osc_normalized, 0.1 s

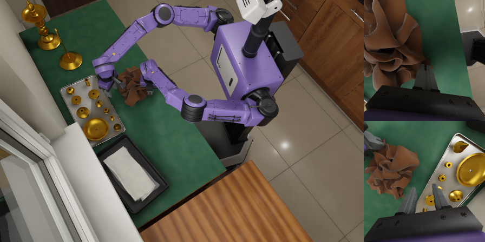R 644 -130 118, 0 0 -100, 64 76 0, 41. L 453 -134 14, 2 -1 -100, -95 31 -2, 3. Base. Camera 606 612 1335, -18 -37 -91, -95 30 7

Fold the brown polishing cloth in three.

[0.000, 0.000, 0.000, 0.000, 0.000, 0.000, 0.13, 0.000, 0.000, 0.000, 0.000, 0.000, 0.000, 1.00, 0.000, 0.000, 0.000]
